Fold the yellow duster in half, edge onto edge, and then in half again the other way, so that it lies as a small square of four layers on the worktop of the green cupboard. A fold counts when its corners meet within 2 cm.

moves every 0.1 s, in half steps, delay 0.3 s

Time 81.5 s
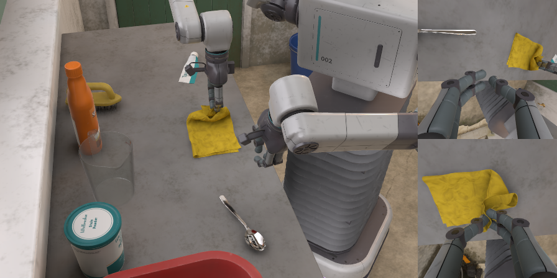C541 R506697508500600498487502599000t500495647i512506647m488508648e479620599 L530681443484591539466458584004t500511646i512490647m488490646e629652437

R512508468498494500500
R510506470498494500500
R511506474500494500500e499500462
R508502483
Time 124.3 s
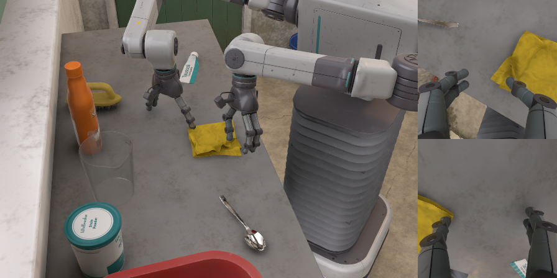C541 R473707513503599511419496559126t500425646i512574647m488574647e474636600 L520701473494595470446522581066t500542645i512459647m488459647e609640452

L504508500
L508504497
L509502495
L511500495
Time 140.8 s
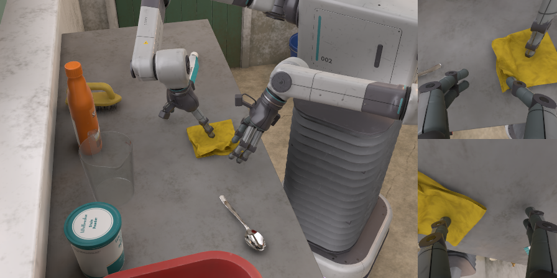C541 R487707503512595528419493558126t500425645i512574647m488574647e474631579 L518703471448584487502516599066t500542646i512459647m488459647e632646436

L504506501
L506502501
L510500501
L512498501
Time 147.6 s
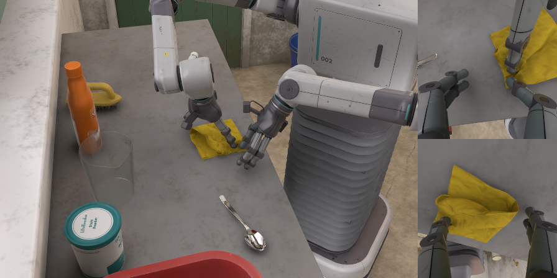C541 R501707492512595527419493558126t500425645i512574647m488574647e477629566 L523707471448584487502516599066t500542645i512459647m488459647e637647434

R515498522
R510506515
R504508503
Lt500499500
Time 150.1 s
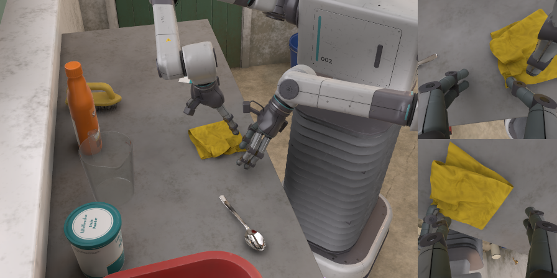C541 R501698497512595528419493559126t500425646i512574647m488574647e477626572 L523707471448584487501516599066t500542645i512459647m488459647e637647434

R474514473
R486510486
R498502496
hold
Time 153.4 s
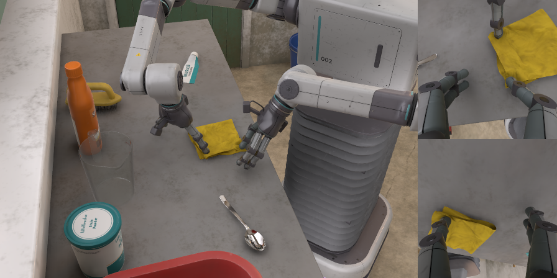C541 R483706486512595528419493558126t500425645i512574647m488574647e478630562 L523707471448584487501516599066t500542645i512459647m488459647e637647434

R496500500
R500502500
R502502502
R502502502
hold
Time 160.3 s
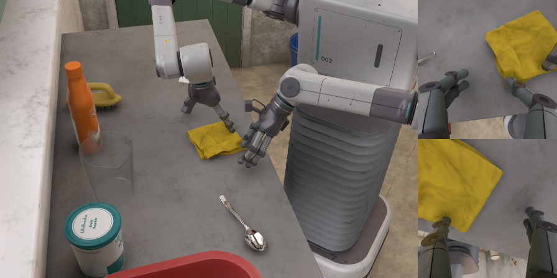C541 R501707509512595528419493558126t500425646i512574647m488574647e474630582 L524707472447584487501516599066t500542645i512459647m488459647e637646434

R505468491
R508468483
R512478468
R517490458e506498449 Lt500502501
R517504458
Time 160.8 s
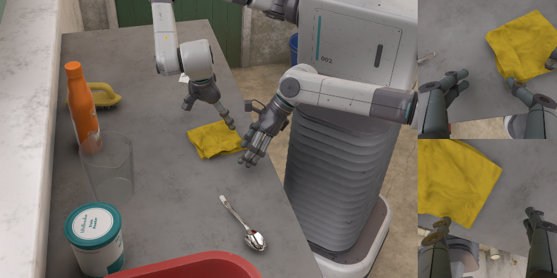C541 R501703507512595528419493558126t500425646i512574647m488574647e475628581 L524707472447584487501516599066t500542645i512459647m488459647e637646434

R514512464
R509518479
R505522491
R502518502
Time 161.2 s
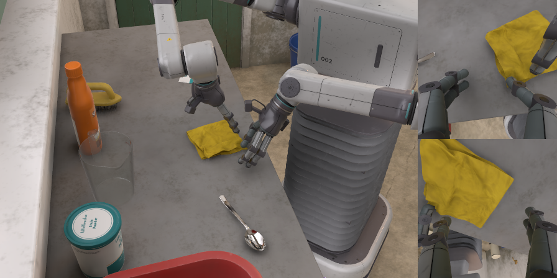C541 R504702499512595528419492558126t500425646i512574647m488574647e477627572 L524707472447584487501516599066t500542646i512459647m488459647e637647434

R501508508
R498502516
R497498523 Lt500502500
R494498529
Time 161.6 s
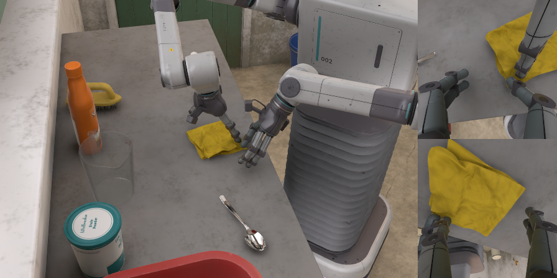C541 R504706497512595528419493558126t500425646i512574647m488574647e476628570 L524707472447584487501516599066t500542646i512459647m488459647e637646434

R492498533t500500499
R492498535
R493498537 Lt500501500
R491498539
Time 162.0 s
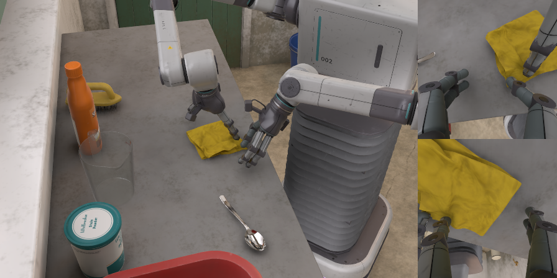C541 R503707502512595528419493559126t500425646i512574647m488574647e475629577 L524707472447584487501516599066t500542646i512459647m488459647e637647434

R491498539
R493498537t500500501
R492498535
R494498529
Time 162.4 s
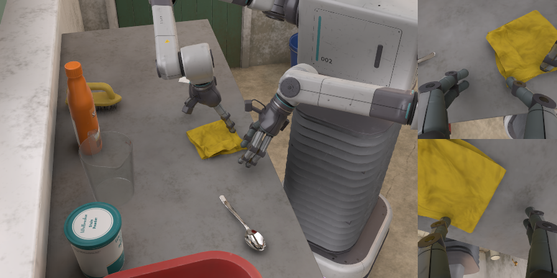C541 R500707510512595527419493559126t500425645i512574647m488574647e474630585 L524707472447584487501516599066t500542646i512459647m488459647e637647434

R495498525e497514523
R499498522t500502501
R498498518 Lt500501500
R499500512t500503501
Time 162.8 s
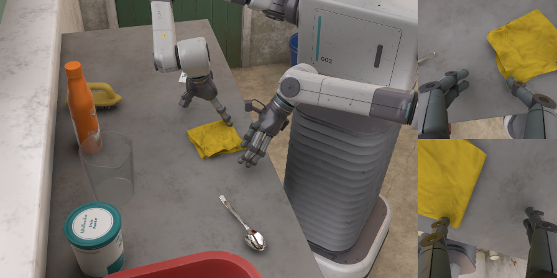C541 R498707517512595527419493559126t500423645i512574647m488574647e474633592 L524707472447584487501516599066t500542646i512459647m488459647e637646434

Rt500503501
Rt500504501
Lt500500499
hold
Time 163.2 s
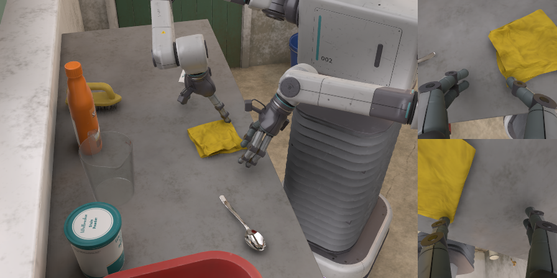C541 R498707520512595527419493559126t500423645i512574647m488574647e474634595 L524707472447584487501516599067t500543646i512459647m488459647e637646434

Rt500504502 Lt500499500
hold
Rt500505502
hold
R502500502 L504496500
L504490500t500499501
L502480502
L504472501
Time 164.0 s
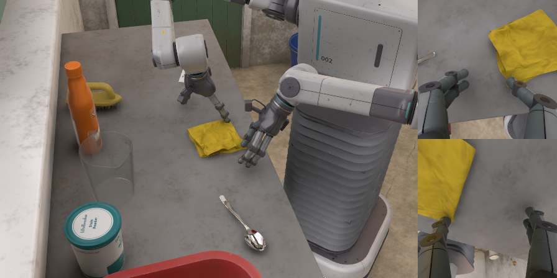C541 R498707520512595527419493559126t500425645i512574647m488574647e474634595 L524707472447584487501516599067t500543645i512459647m488459647e637646434

L514468500
L526468497
L534474496
Rt500503501 L533486494
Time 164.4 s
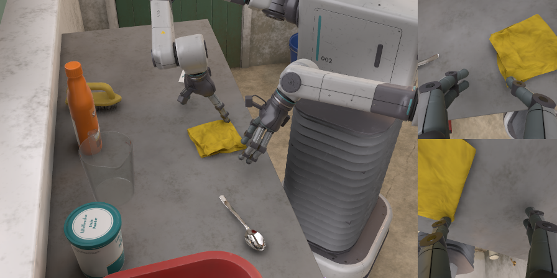C541 R498707520512595527419494559126t500425646i512574647m488574647e474634595 L525702472448584487501516599066t500542646i512459647m488459647e638644434

L524494495
Rt500502501
hold
hold
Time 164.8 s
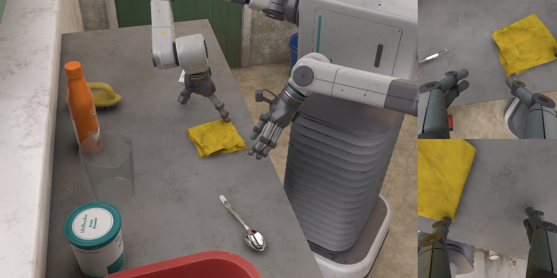C541 R498707520512595527419494559126t500426646i512574647m488574647e474634595 L531699471447584487501516599066t500542646i512459647m488459647e644643433

Rt500502501 L497500510
Rt500502501 L494506519
L489514522
L487518522
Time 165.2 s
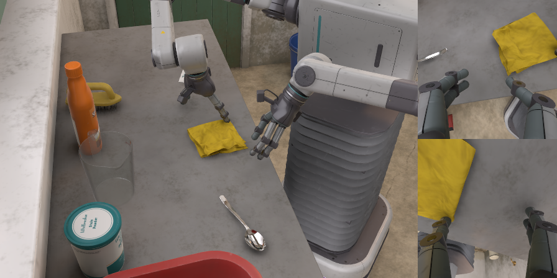C541 R498707520512595527419494559126t500425646i512574647m488574647e474634595 L531699472447584487501516599066t500542646i512459647m488459647e643643433

L490518517
Rt500501501 L494516513
L499508506
hold
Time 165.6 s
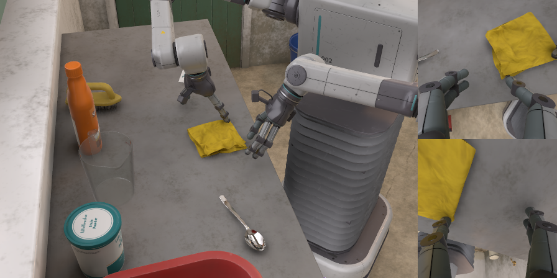C541 R498707520512595527419494559126t500425646i512574647m488574647e474634595 L528703476448584487502516599066t500542646i512459647m488459647e638644434

Rt500501500 L502498500
L502498500
hold
Rt500501500
L500500502
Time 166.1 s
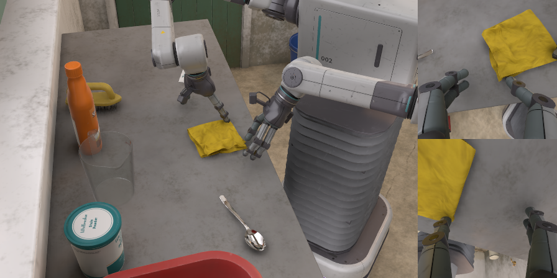C541 R498707520512595527419494559126t500425646i512574647m488574647e474634595 L527705477448584487501516599066t500542646i512459647m488459647e637645434

L494506503
L492512503
L496512502
L502508500
L504504500
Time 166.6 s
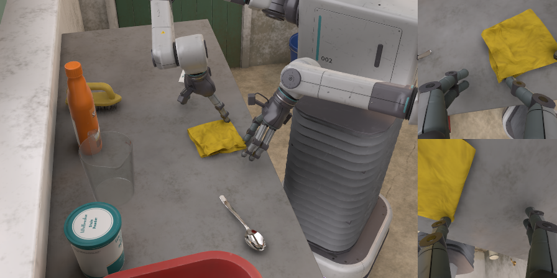C541 R498707520512595527419494559126t500425645i512574647m488574647e474634595 L526706477448584487501516599066t500542646i512459647m488459647e636646435

L504504498t500501499
L505504495
L507504493
hold
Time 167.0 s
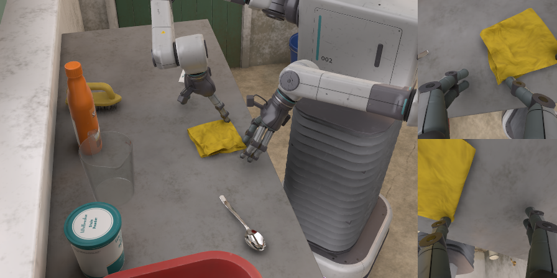C541 R498707520512595527419493559126t500425645i512574647m488574647e474634595 L526707477447584488501516599065t500542646i512459647m488459647e636646435

L507502495
L507502493t500499501
L507502493
Lt500498501
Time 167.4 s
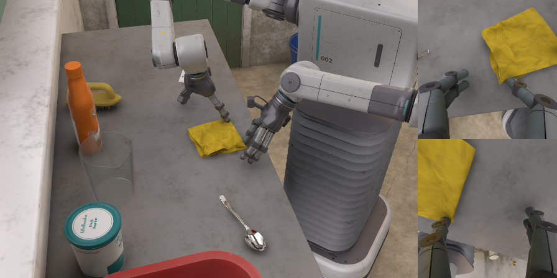C541 R498707520512595527419494559126t500425645i512574647m488574647e474634595 L526707476447584488501515599067t500543645i512459647m488459647e637647434

Lt500497500
hold
Lt500497500
Lt500497500
L506502497t500497500
Rt500501501 L506500497t500496500
hold
L504498500
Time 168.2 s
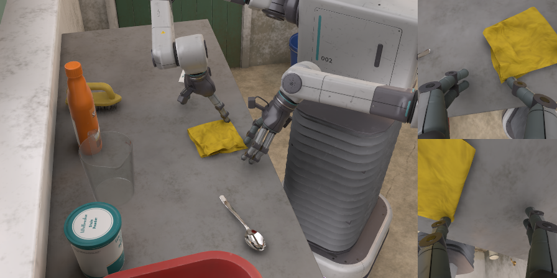C541 R498707520512595527419494559126t500425645i512574647m488574647e474634595 L527707475447584488501515599067t500543645i512459647m488459647e637647434

hold
L504494500t500499500
L504488500t500500501
L508480501t500501500e504486500
Rt500501500 L514472500t500502500
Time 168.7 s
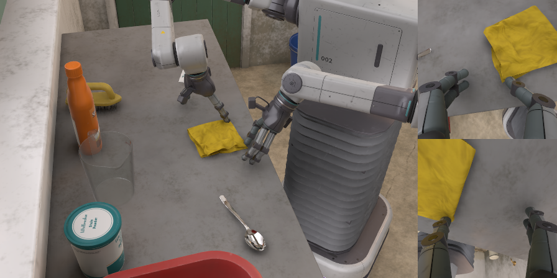C541 R498707520512595527419494558126t500425646i512574647m488574647e474634595 L527707475447584487501516599064t500540645i512459647m488459647e637646434

L522470497
L528476495
L526484497
hold
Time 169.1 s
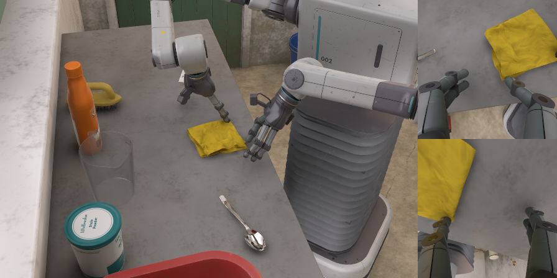C541 R498707520512595527419494558126t500425646i512574647m488574647e474634595 L529703475448584487501516599065t500541646i512459647m488459647e640643434

L504496501
hold
hold
R502488500 L493506507
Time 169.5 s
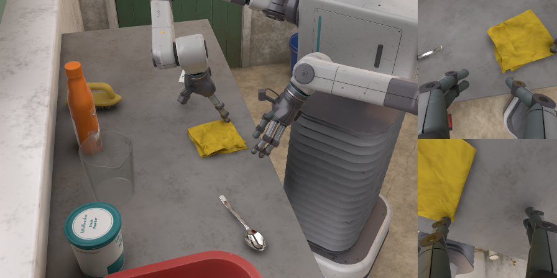C541 R498707520512595527419493559126t500425646i512574647m488574647e474634595 L532701474447584487501516599065t500542646i512459647m488459647e643642433

R504476498 L481514512
R507476491t500501500 L475518513
R508486485t500499500 L477518511
R510496483 L485518508
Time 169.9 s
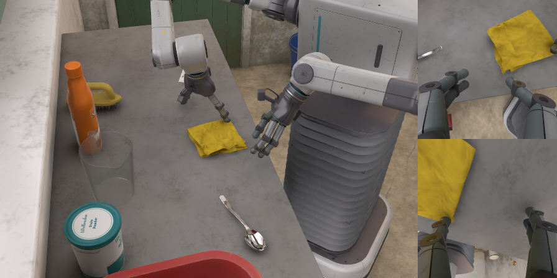C541 R498706520512595528419493559126t500425646i512574647m488574647e474633595 L531702475448584487501516599065t500542646i512459647m488459647e640643434

R510504485 L492516503
R507510491 L500510500
R504512498 L502506502
R502508502
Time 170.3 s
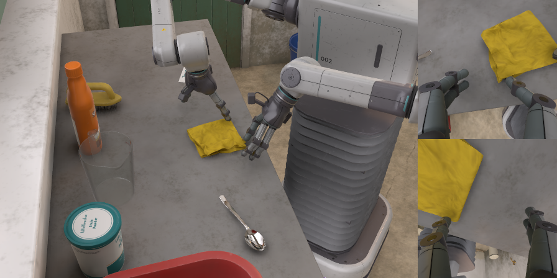C541 R499704517512595528419493558126t500425646i512574647m488574647e474631591 L526706477448584487501516599065t500542646i512459647m488459647e636645435

R500504504 Lt500501500
R501500506 Lt500502500
R501498508
R499496510t500501500 Lt500503500
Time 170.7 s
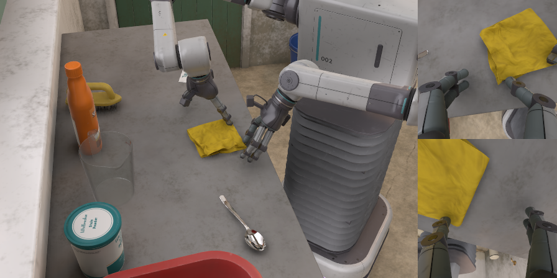C541 R499706516512595528419493558126t500424646i512574647m488574647e474632590 L526707477447584487502516599064t500541645i512459647m488459647e635646435

R497498510
R499498510
R501496508t500501500
R500496504 Lt500503501
